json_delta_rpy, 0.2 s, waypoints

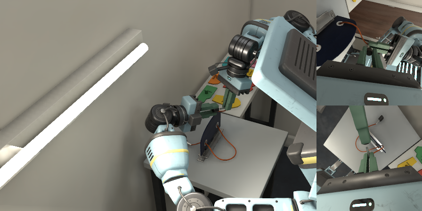R 470 -30 170, 14 22 -97, 85 -53 0, 5. L 501 14 175, -51 -82 -26, -14 -22 97, 17. Base. Camera 123 891 969, 44 -65 -63, -86 -50 -9

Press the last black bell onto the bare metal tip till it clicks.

{"right": {"position": {"x": 0.1, "y": 0.1, "z": 0.0}, "grip": 0.00}, "left": {"position": {"x": -5.0, "y": -6.8, "z": -3.0}, "grip": 0.00}, "base": {"forward": 0.0, "left": -0.1, "turn_left": 0.0}}
